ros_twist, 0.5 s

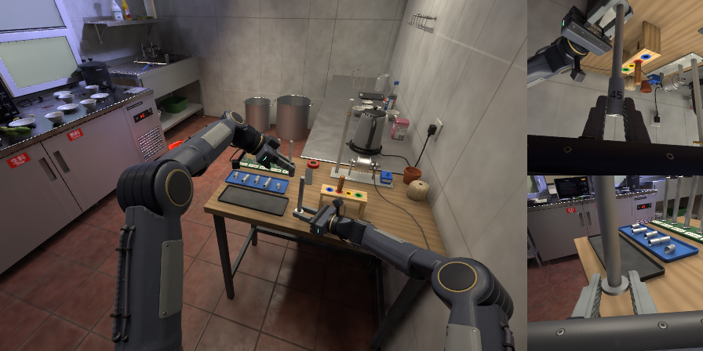R 697 107 74, 34 92 -18, 94 -35 0, 31. L 677 152 275, 33 -71 -62, 91 42 0, 19. Camera 58 29 685, 77 26 -58, 32 -95 0

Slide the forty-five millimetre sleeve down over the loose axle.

right_twist: {linear: {x: 0.000, y: 0.000, z: 0.000}, angular: {x: 0.00, y: 0.00, z: 0.00}}
right_gripper: {position: 0.000}
left_twist: {linear: {x: 0.031, y: -0.063, z: -0.011}, angular: {x: 0.00, y: 0.00, z: 0.00}}
left_gripper: {position: 0.000}
